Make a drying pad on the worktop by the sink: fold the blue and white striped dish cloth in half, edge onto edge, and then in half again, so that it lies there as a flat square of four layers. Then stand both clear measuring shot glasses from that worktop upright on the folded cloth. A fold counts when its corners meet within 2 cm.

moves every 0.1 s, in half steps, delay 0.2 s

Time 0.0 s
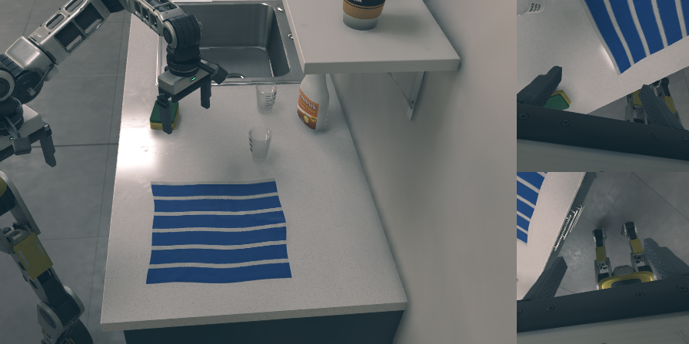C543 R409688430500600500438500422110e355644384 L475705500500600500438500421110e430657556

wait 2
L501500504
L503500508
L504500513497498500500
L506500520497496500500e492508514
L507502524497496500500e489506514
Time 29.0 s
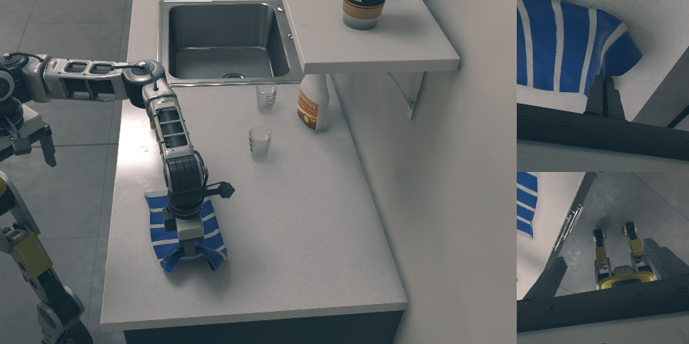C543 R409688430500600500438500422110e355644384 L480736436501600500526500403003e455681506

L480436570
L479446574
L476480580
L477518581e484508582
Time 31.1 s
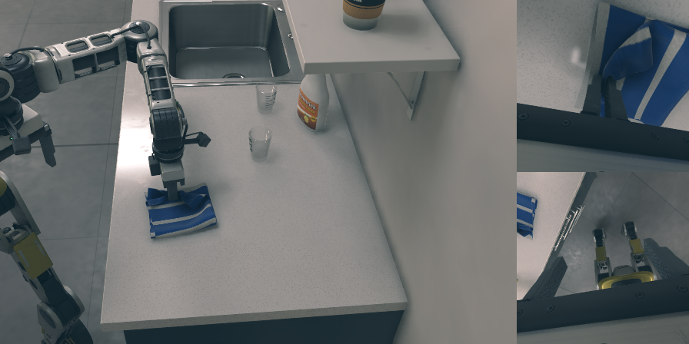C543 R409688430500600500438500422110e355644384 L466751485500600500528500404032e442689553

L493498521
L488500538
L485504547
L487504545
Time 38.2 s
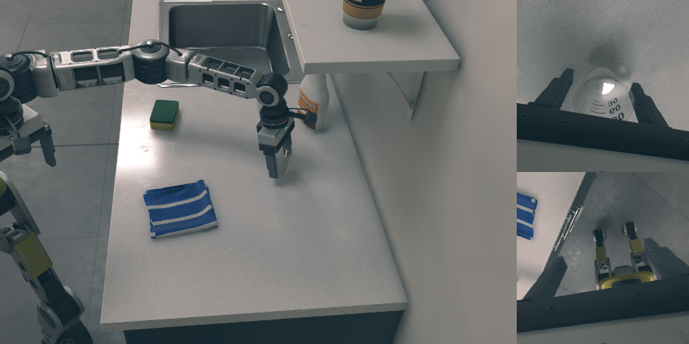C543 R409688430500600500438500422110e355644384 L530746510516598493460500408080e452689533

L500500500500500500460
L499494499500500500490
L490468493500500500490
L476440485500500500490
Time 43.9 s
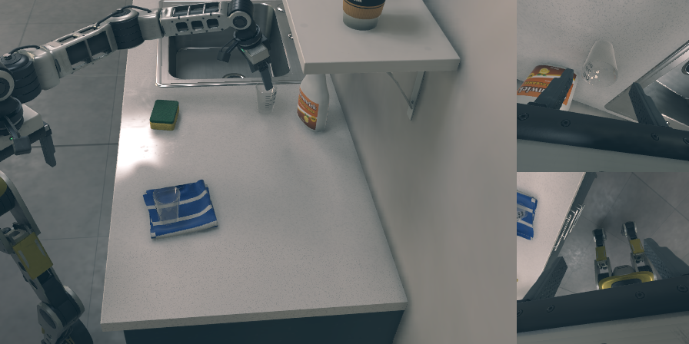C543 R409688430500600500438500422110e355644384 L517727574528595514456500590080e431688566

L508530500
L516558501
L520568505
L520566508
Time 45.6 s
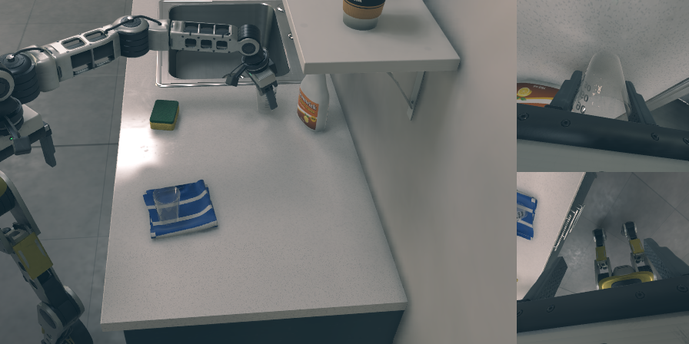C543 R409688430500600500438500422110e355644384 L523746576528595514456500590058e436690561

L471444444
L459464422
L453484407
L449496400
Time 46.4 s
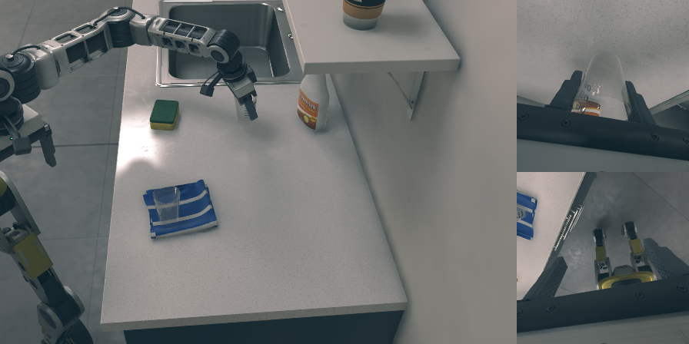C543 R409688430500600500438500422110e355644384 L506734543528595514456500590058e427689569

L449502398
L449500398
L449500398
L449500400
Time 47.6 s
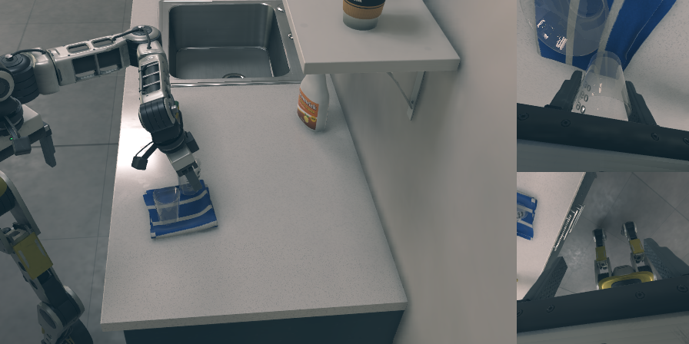C543 R409688430500600500438500422110e355644384 L477741485528595514455499590058e446690548

L500514500
hold
hold
hold
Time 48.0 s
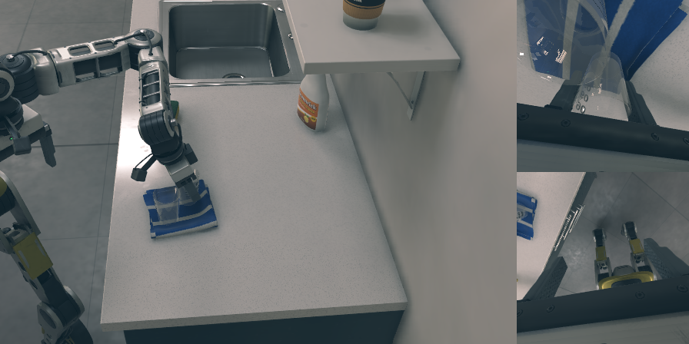C543 R409688430500600500438500422110e355644384 L477745485528595514456500590058e446691547

L500498500500500500522
hold
L500498500
L500494500
L494472497
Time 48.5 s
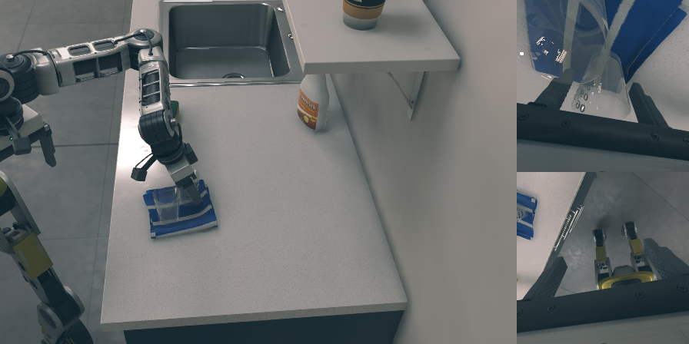C543 R409688430500600500438500422110e355644384 L477745485528595514456500590080e446691547

L489448495
L482430499
L478422509
L469428529
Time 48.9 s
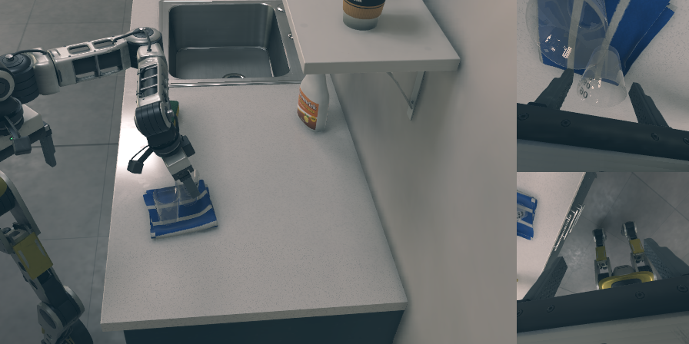C543 R409688430500600500438500422110e355644384 L475735484528595514456500590080e446689547

L464438549
L460444559
L460446559
L467456549
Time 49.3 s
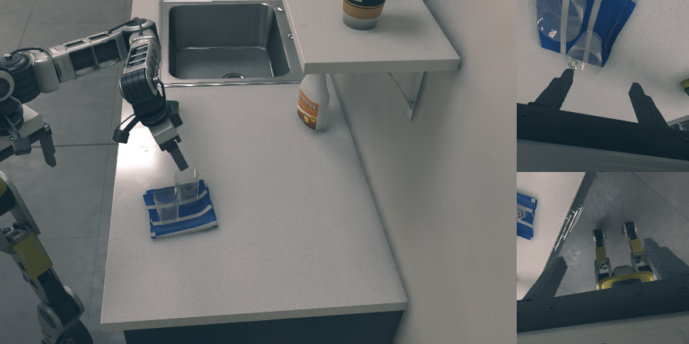C543 R409688430500600500438500422110e355644384 L467720493528595514456500590080e441686555

L477470536
L488484519
hold
L500500500
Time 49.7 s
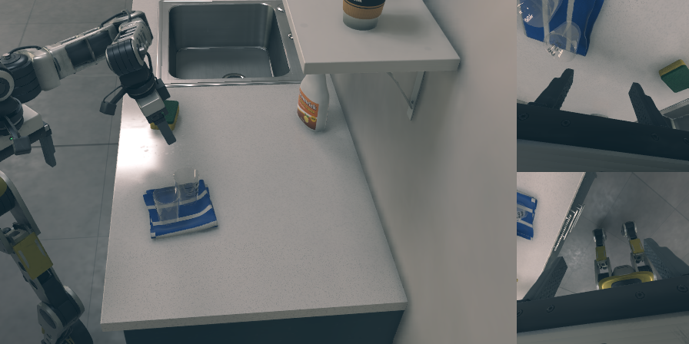C543 R409688430500600500438500422110e355644384 L462713501528595514456500590080e436686561

hold
L499504499500502500460
L495516485500518500460
L492530470500536503460
L488540461500548503460
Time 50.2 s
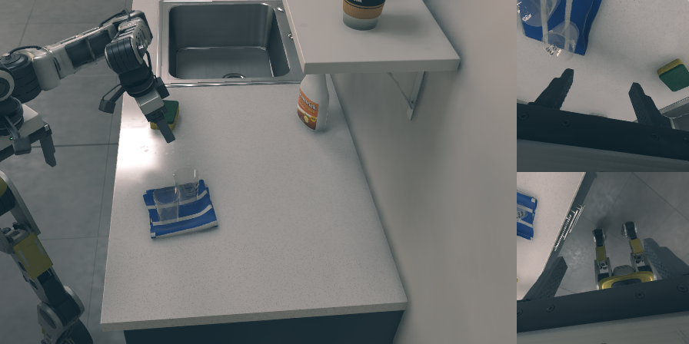C543 R409688430500600500438500422110e355644384 L461714501528595513458500591057e436686561

L485544455500556503467
L482548452500560503500
L484550451500560503500
L484548451500558503500
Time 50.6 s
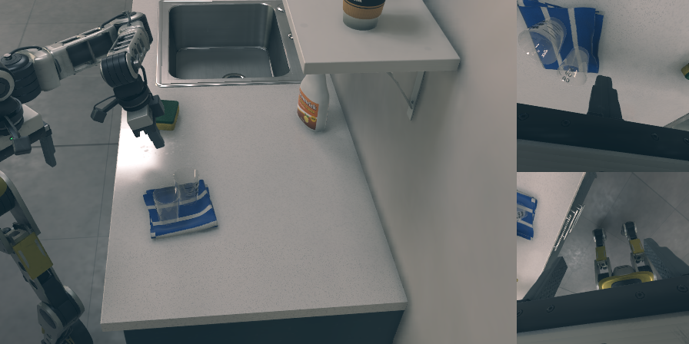C543 R409688430500600500438500422110e355644384 L459722492529596503494499600000e437687560

Re500500500 L484546454499558504500e507500493
L485544458499560504500
L488542461499556501500
L494552466499536501500
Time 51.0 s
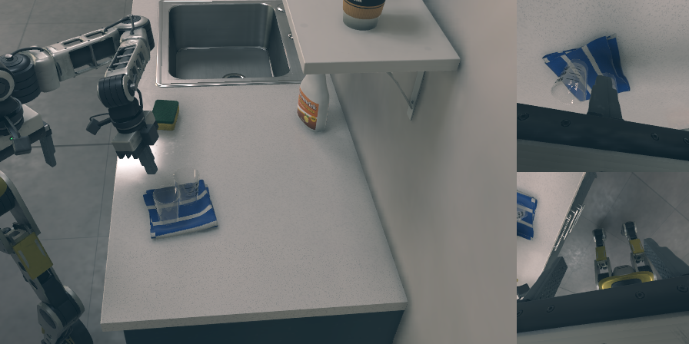C543 R409688430500600500438500422110e355644384 L455733481525596490538499592000e438688558

L501560470500514500500
L505556480500504500500
L507544487
L507532493
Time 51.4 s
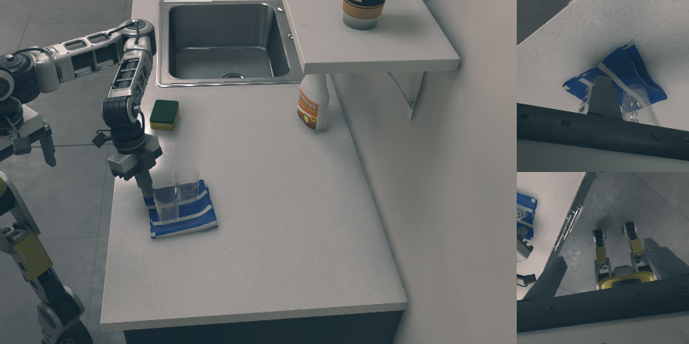C543 R409688430500600500438500422110e355644384 L454745474521597485558500581000e441691554

L504522496
L501512499
hold
hold
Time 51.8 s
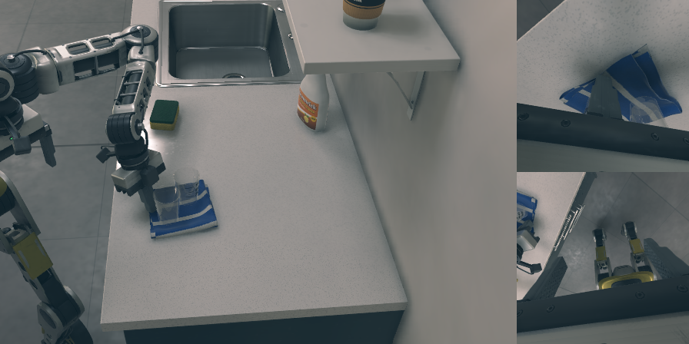C543 R409688430500600500438500422110e355644384 L456751473521597485558500581000e442692553

hold
L500500500
L500498503
L499498510
L495500520
L493500524
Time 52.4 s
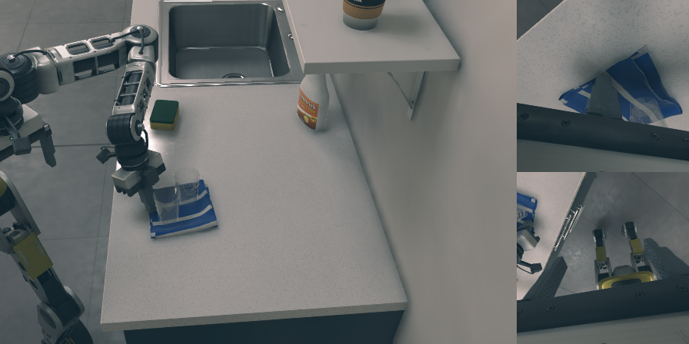C543 R409688430500600500438500422110e355644384 L455751474521597485558500581000e441692554

L493500524
L493500524
L493500521
L495502514
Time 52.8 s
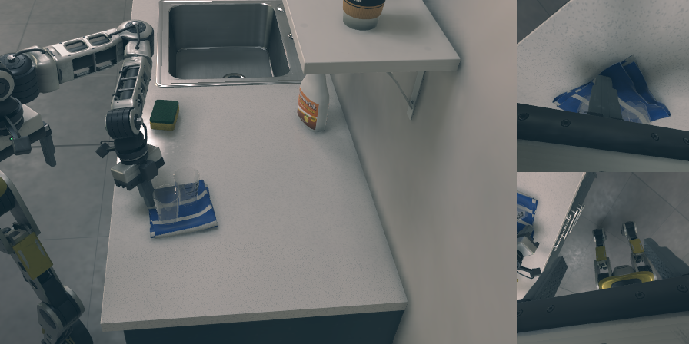C543 R409688430500600500438500422110e355644384 L454751479521596485558500581000e438691559

L499504504
hold
hold
hold
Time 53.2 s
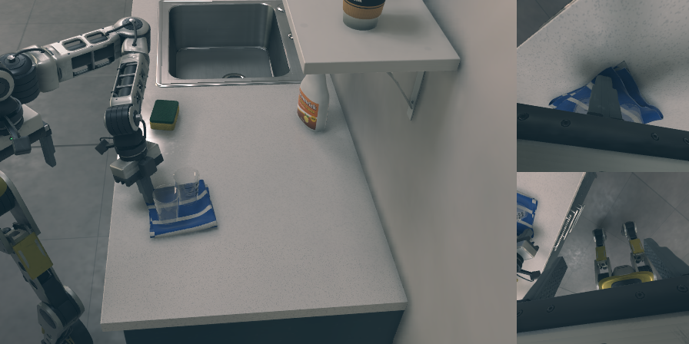C543 R409688430500600500438500422110e355644384 L453751481521596485558500581000e436691561

L500478503
L496452507
L493438519
L491434533
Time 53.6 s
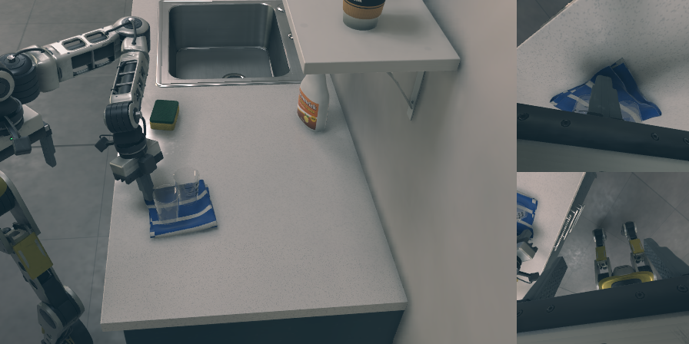C543 R409688430500600500438500422110e355644384 L453746481521597485558500581000e435690562

L490434551
L487436562
L487438568
L487440565e444510538
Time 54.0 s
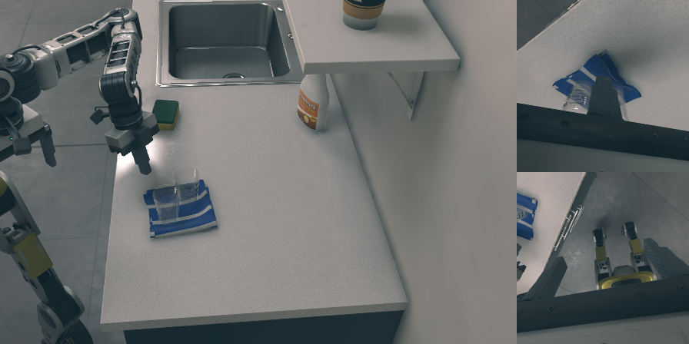C543 R409688430500600500438500422110e355644384 L450732492521596485558500581000e426689570

L491452552e457514525
L494464538e471512516
L498480520
hold
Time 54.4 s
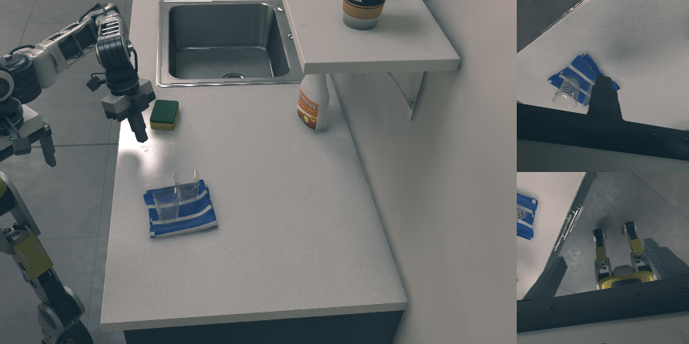C543 R409688430500600500438500422110e355644384 L448721503521596484558500581000e415691577

hold
hold
L499486504500500500540
L500470508500500500540
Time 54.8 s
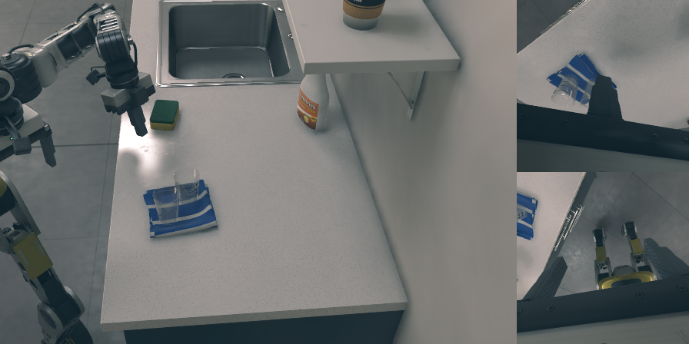C543 R409688430500600500438500422110e355644384 L448720504521597485558500581000e415691577

L500464508500500500540
L500464508500500500540
L497466509500500500540
L499470507501500501529
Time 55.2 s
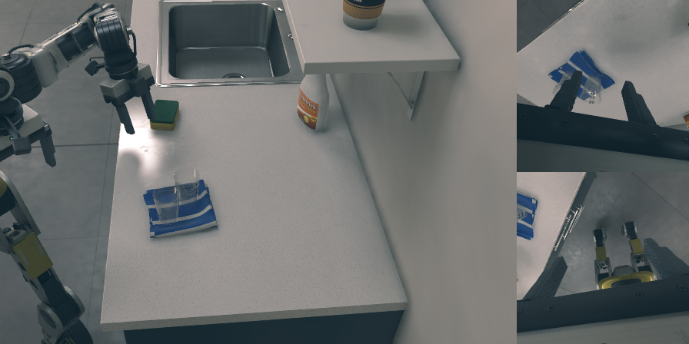C543 R409688430500600500438500422110e355644384 L448713506521596484558500581081e416691576

L501482504
hold
hold
hold
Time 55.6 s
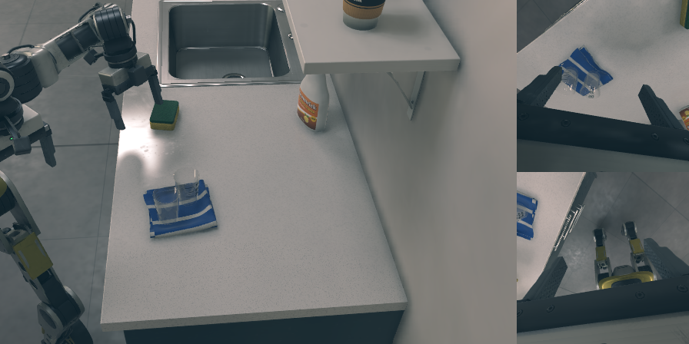C543 R409688430500600500438500422110e355644384 L448709507521597485558500581110e418690576

hold
hold
hold
hold
